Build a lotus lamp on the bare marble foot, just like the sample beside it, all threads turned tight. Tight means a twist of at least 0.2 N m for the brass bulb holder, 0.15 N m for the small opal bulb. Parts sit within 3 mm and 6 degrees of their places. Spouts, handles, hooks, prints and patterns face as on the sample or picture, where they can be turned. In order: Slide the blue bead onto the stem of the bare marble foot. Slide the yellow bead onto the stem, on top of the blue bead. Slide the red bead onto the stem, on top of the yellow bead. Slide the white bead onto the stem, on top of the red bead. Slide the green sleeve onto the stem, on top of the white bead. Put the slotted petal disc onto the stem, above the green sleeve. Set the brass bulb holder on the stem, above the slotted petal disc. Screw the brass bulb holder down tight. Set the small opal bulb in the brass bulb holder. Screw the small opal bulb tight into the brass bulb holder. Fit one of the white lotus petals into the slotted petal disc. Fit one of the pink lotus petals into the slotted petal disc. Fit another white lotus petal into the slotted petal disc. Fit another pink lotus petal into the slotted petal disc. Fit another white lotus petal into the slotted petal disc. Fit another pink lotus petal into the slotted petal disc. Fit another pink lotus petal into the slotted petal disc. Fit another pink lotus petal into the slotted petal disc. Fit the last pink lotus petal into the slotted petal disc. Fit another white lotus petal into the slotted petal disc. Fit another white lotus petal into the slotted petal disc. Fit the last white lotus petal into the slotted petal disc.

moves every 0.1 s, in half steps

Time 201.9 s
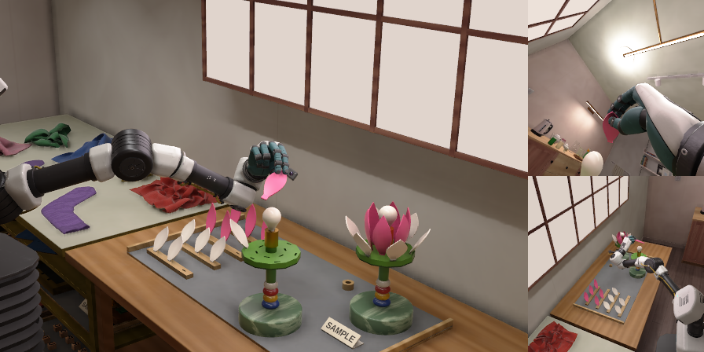C519 R509636654521520404515403483000t515539624i524553625m506553626r490541561l478540555e422631673

R478506436570498469500
R476510437568500468500
R473514439568502466500
R473516443566504466500
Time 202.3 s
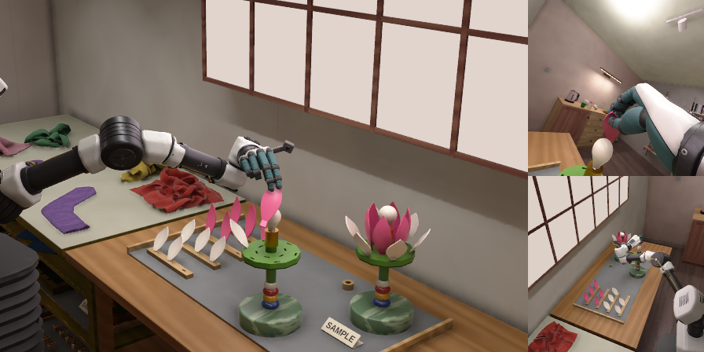C519 R506641643530555422494420441000t515539624i524553625m506553626r490541561l478540555e418622664

R472520445566504466500
R475524452566506466500
R476528458566508468500
R481528469559508471500
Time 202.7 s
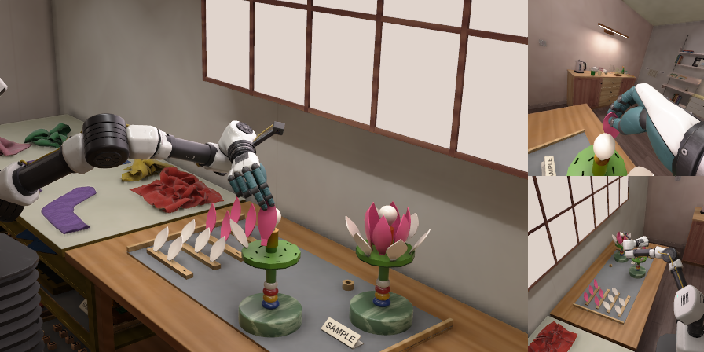C519 R502647635542576451477456413000t515539624i524553625m506553626r490541561l478540555e412616650

R482526475550508476500
R486520484539506482500
R490516488530506487500
R493510493522504489500
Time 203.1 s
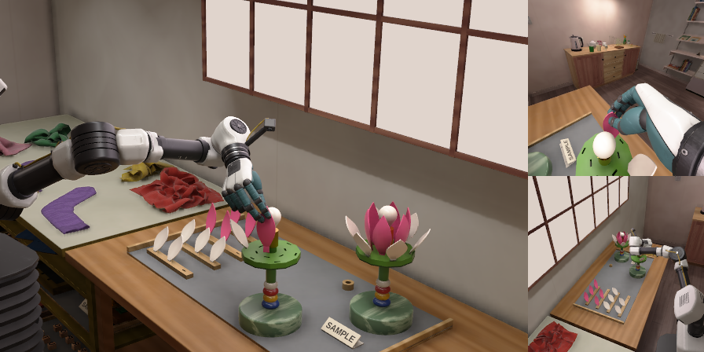C519 R501652632551581469469483406000t515539624i524553625m506553626r490541561l478540555e409617639

R493506495515504494500
R494502497509502497500
hold
R496496499502500498500
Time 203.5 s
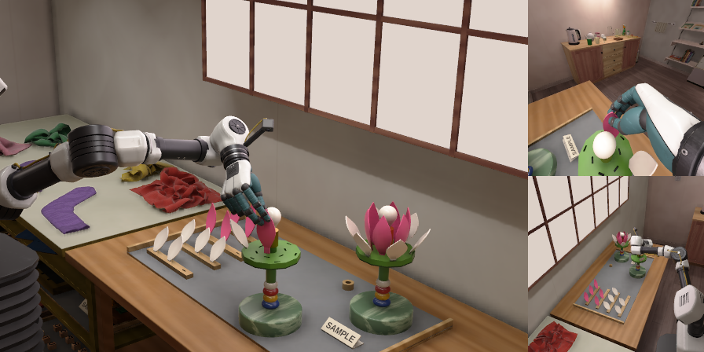C519 R500653632552581473468489406000t515539624i524553625m506553626r490541561l478540555e408618636

hold
hold
R494500497496502501500
R494502497
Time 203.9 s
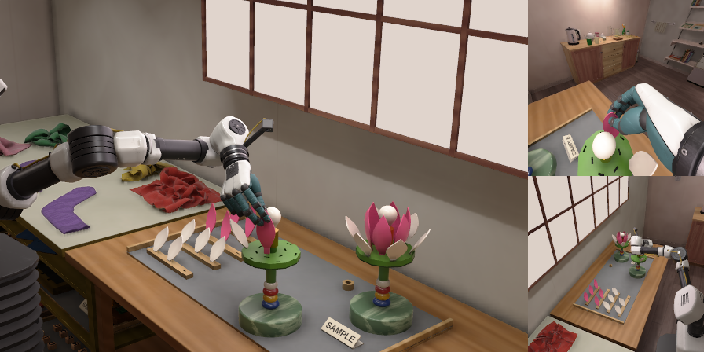C519 R500654631552581472467488406000t515539624i524553625m506553626r490541561l478540555e408618636

R496506499496502501500
R496506499498502500500
R496510501
R496512501
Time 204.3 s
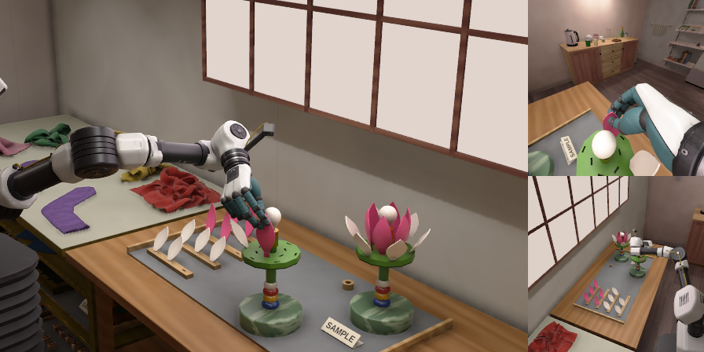C519 R500656632551581470466487407000t515539624i524553625m506553626r490541561l478540555e409619637

R498514502
R498514502
R498514502
hold
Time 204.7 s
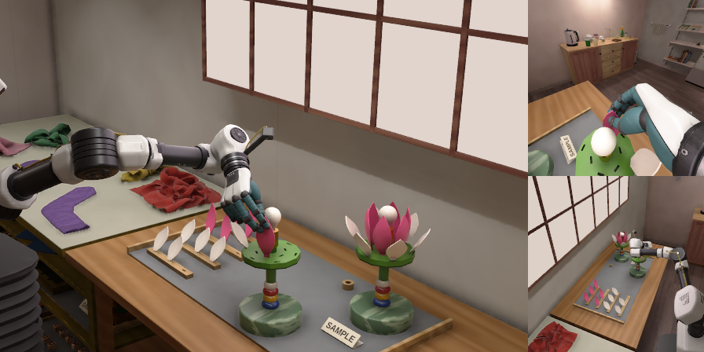C519 R500658632552580470466487407000t515540624i524554626m506553626r490541561l478540555e409619637

hold
R498504500
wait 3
R496500499t500501499i499498499m500499499
R496496499500500500500t500499500i500499500m500499500
Rt500498500i500502500m500502500
R494494501t500496500i500505500m500505500
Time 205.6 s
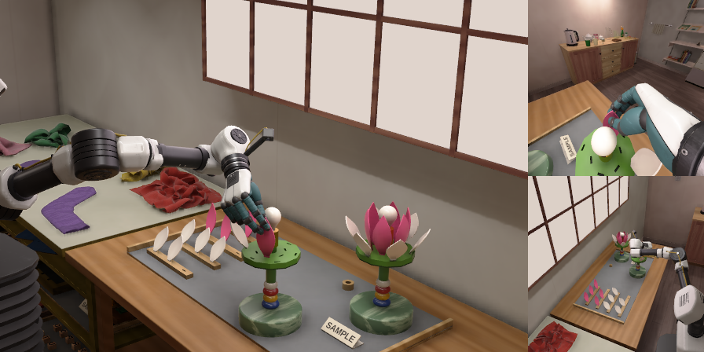C519 R500658632551580470466487407001t515539624i524555626m506554626r490541561l478540555e409620636

R485486504t500489500i502513501m500512500r500500501l500500501
R475478506i500511500m500511500r500500502l500500502
R462464510502496502500i499507500
R455458515505490507500r500500502l500500502
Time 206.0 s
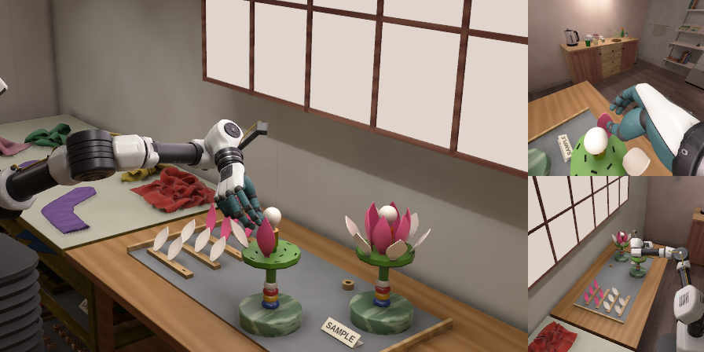C519 R496654633551581472468487406022t515529624i524566626m506566626r490541562l478540557e408619633

R456466532511474518500r500500502
R462482549516460527500r500500502
R465494567521448532500r500500502l501500501
R463500577521444532500
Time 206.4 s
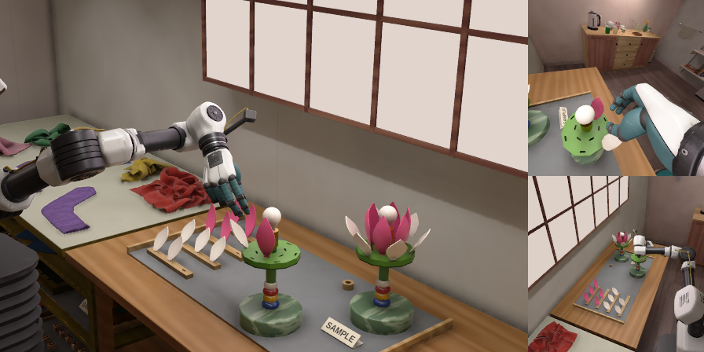C519 R488652644541591494497495400023t515528624i523566626m506566626r490541565l478540558e402617627

R463504581523442532500m500499500
R461508581524442530500r500499501l500499501
R461516579524442530500
R461522577524442530500
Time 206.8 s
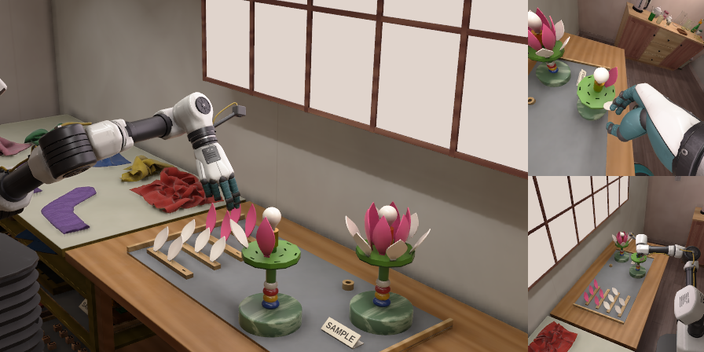C519 R480655661518596520534513407023t515528624i523566626m506565626r490540566l478539559e398614625

R462528573524444528500
R463528569522448526500
R469524554519460519500
R478514537512472512500
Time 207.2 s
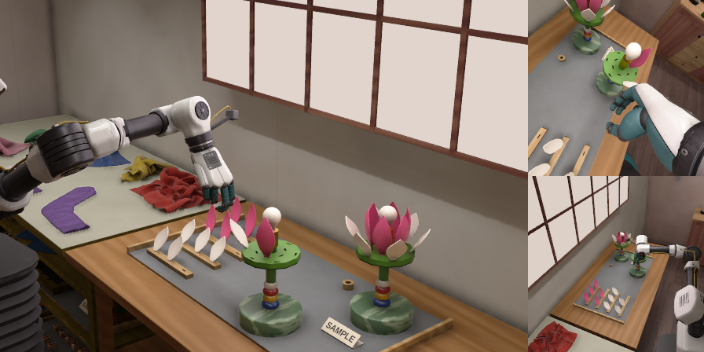C519 R473661674494593535558532425023t515528624i523566626m506565626r490540566l478539559e397613624

R487506520507484507500
hold
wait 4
R498496500
hold
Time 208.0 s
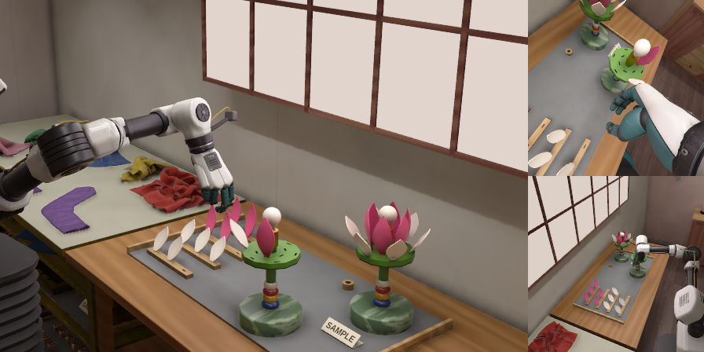C519 R473662676490592537561535429023t515528624i523566626m506565626r490540566l478539559e397613624

R498496500
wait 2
R498498500
hold
Re505500497
Re507494495
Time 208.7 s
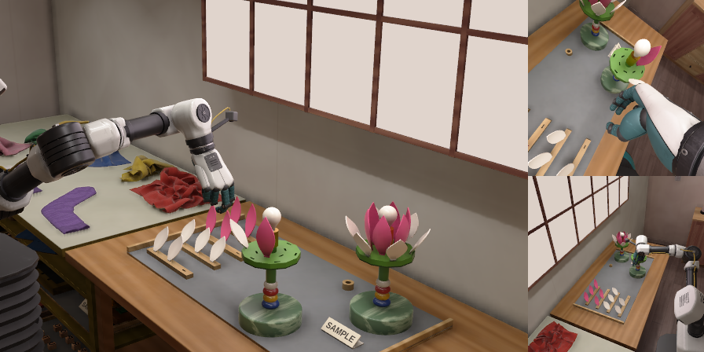C519 R473662676490592537560535429023t515528624i523566626m506565626r490540566l478539559e397613624

Re507490493
Re509490493
R496500501e509488493
Re509486493
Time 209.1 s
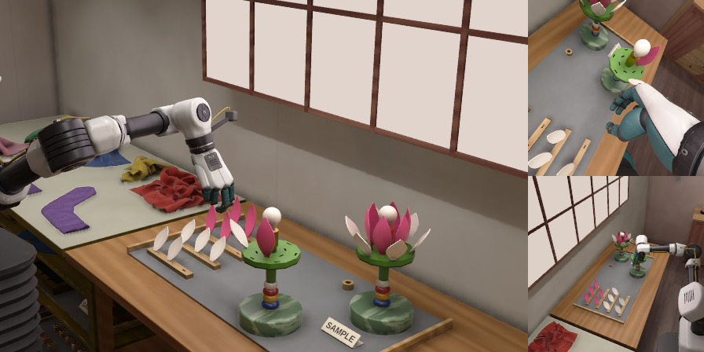C519 R473662676490592537561535429023t515528624i523566626m506565626r490540566l478539559e398610623

Re509484491
R498498500e509480491
Re509478493
Re509476495
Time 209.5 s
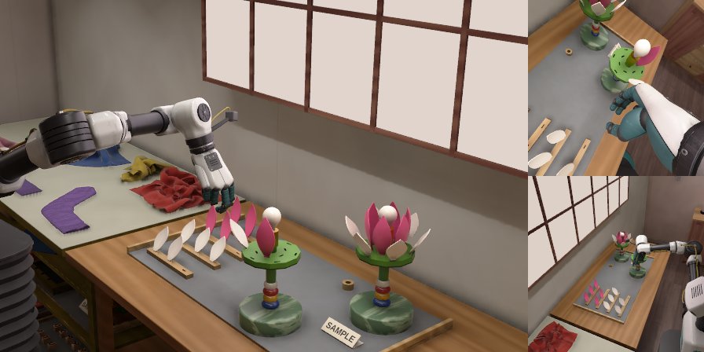C519 R473662676490592537561535429023t515528624i523566626m506565626r490540566l478539559e399606621

Re509476495
Re507474495
Re507474497
Re507472497
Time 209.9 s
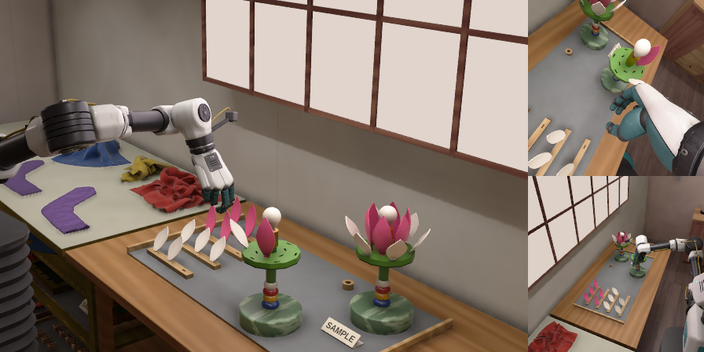C519 R473662676490592537561535429023t515528624i523566626m506565626r490540566l478539559e401600621

Re506470499
Re506468499
Re508468501
Re508466503
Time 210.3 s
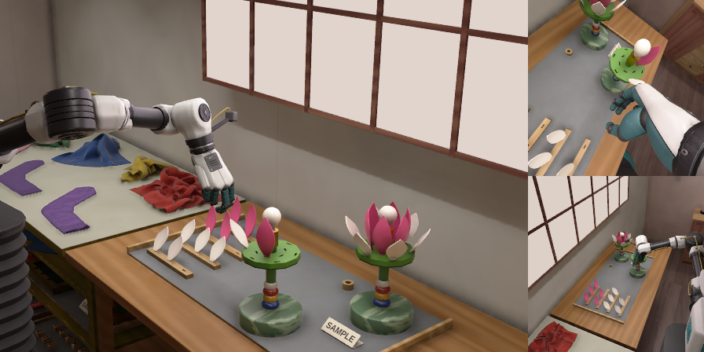C519 R473662676490592537561535429023t515528624i523566626m506565626r490540566l478539559e402593621

R496496501e507466505
Re507466505
Re507466507
R498496500e507470507
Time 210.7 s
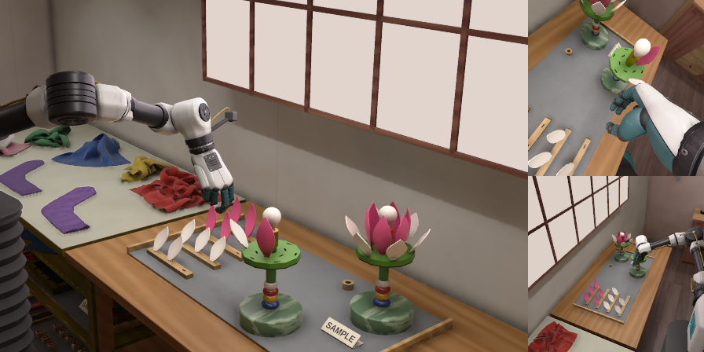C519 R472662676490592537561535429023t515528624i523566626m506565626r490540566l478539559e403585623

Re505478505
R498496500e504486503
Re504490503
hold
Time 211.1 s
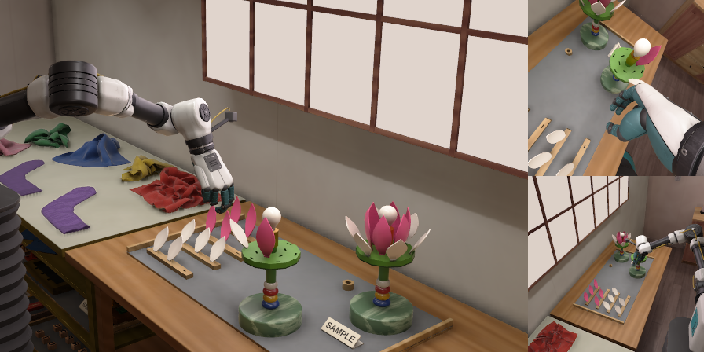C519 R473662676490592537561535429023t515528624i523566626m506565626r490540566l478539559e404581624

hold
hold
hold
hold
hold
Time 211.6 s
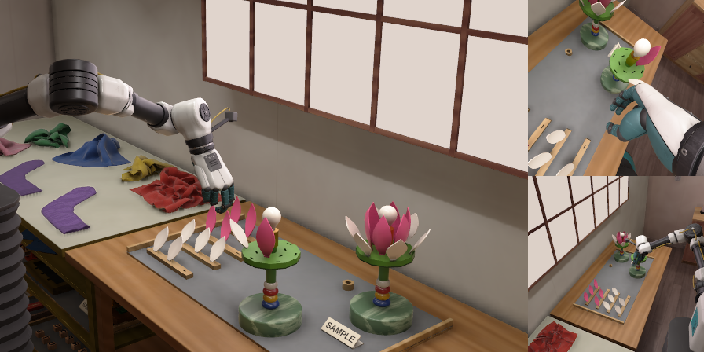C519 R473662676490592537561535429023t515528624i523566626m506565626r490540566l478539559e404581624

B500503500
B502514500
B504529500
B506539500
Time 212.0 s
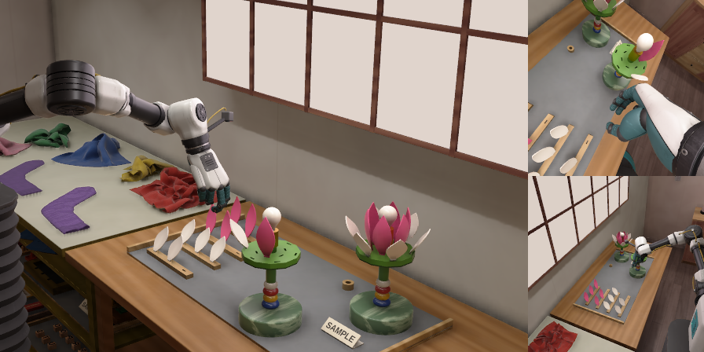C519 R468662681490592537560536429023t515528624i523566626m506565626r490540566l478539559e400580628

B506540500
B504531500
B502515500
hold
